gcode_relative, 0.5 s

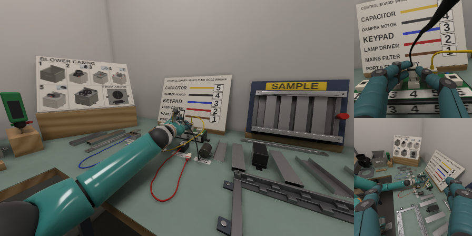R 422 -105 486, 28 86 -43, 96 -28 7, 126, tips 0 -75 146, 12 74 147, -12 74 147. L 708 259 80, 100 5 -1, 5 -98 -19, 10, tips 0 13 145, 12 -12 146, -12 -15 147. Base. Head 26 14. Camera 192 41 240, 87 43 -25, 44 -90 0

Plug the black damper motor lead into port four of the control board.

T2 G91 G1 X-0.1 Y-0.1 Z-4.3 A0.0 B0.0 C0.0 S0.0
